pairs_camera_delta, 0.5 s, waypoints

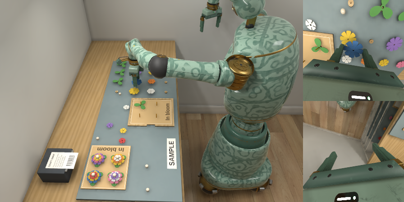R 359 -455 1507, 3 73 69, -89 34 -32, 110. L -84 -113 1356, 1 73 68, 15 -68 72, 57. Base. Camera 924, -2 -73 -68

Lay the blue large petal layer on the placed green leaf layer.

R: position x=+0 y=+0 z=+0 rotation rx=+0.1 ry=+0.0 rz=+0.0 | L: position x=+19 y=+70 z=-71 rotation rx=+0.1 ry=+7.3 rz=+5.7 grip=-4
